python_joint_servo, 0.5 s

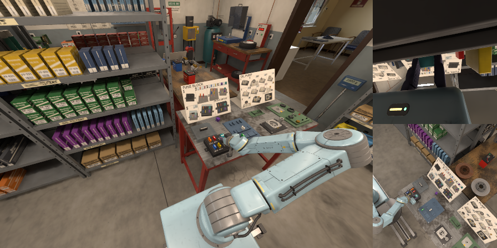R joints 97 64 57 138 2 -32 -59, 425 -269 939, 82 -1 -57, 0 100 -1, 27. Torso joints 590. Base. Camera 15 155 1581, 67 -27 -69, -38 -93 0
arm.servo_j([1.694, 1.108, 0.995, 2.403, 0.039, -0.563, -1.037])
arm.gripper.move(0.027)
torso.move(0.590)
base.move(0.000, 0.000, 0.000)

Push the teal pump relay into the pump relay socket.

arm.servo_j([1.683, 1.088, 0.994, 2.407, 0.054, -0.554, -1.028])
arm.gripper.move(0.039)
